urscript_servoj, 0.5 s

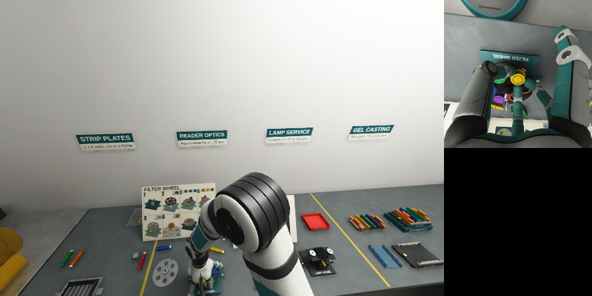R joints -36 26 130 0 24 -6, 377 233 902, 0 0 -100, 74 67 0, 26, tips 0 -22 146, 89 -29 145, 12 17 145, -12 16 145, -98 -32 141. Torso joints 738. Base. Head -6 27. Camera 33 180 1714, 89 -9 -45, -10 -100 0
servoj([-0.6314, 0.4481, 2.2670, -0.0004, 0.4231, -0.1004])
rq_move(213)
set_thumb([0.000, -0.022, 0.146])
set_index([0.089, -0.029, 0.145])
set_middle([0.012, 0.017, 0.145])
set_ring([-0.012, 0.016, 0.145])
set_little([-0.098, -0.032, 0.141])
set_torso([0.738])
set_base([0.000, 0.000, 0.0000])
set_head([-0.0969, 0.4689])

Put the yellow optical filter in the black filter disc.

servoj([-0.6301, 0.4377, 2.2670, -0.0003, 0.4335, -0.1017])
rq_move(203)
set_thumb([0.000, -0.024, 0.146])
set_index([0.106, -0.034, 0.135])
set_middle([0.014, 0.019, 0.146])
set_ring([-0.014, 0.019, 0.146])
set_little([-0.110, -0.036, 0.132])
